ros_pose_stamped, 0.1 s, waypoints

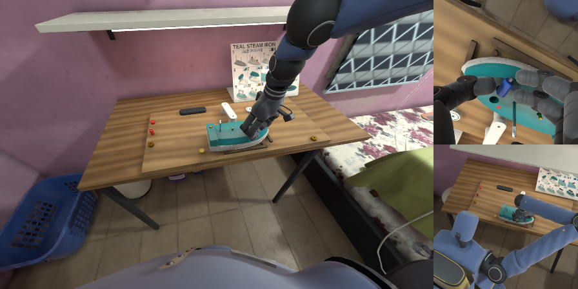R 555 -139 94, 17 4 -99, -61 79 -7, 24, tips 0 -25 158, 15 22 160, -15 22 160. Base. Head 3 48. Camera 134 -1 480, 67 3 -74, 5 -100 0
pose: {position: {x: 0.5554, y: -0.1387, z: 0.0940}, orientation: {x: -0.325, y: 0.942, z: -0.009, w: 0.086}}
gripper: {position: 0.0241}
thumb: {thumb_x: 0.0000, thumb_y: -0.0245, thumb_z: 0.1582}
index: {index_x: 0.0152, index_y: 0.0223, index_z: 0.1602}
middle: {middle_x: -0.0152, middle_y: 0.0218, middle_z: 0.1600}
base: {forward: 0.0000, left: 0.0000, turn_left: 0.000}
head: {pan: 0.045, tilt: 0.837}

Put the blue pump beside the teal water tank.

pose: {position: {x: 0.5552, y: -0.1386, z: 0.0862}, orientation: {x: -0.332, y: 0.939, z: -0.008, w: 0.088}}
gripper: {position: 0.0242}
thumb: {thumb_x: 0.0000, thumb_y: -0.0241, thumb_z: 0.1590}
index: {index_x: 0.0152, index_y: 0.0218, index_z: 0.1597}
middle: {middle_x: -0.0152, middle_y: 0.0219, middle_z: 0.1598}
base: {forward: 0.0000, left: 0.0001, turn_left: 0.001}
head: {pan: 0.045, tilt: 0.836}
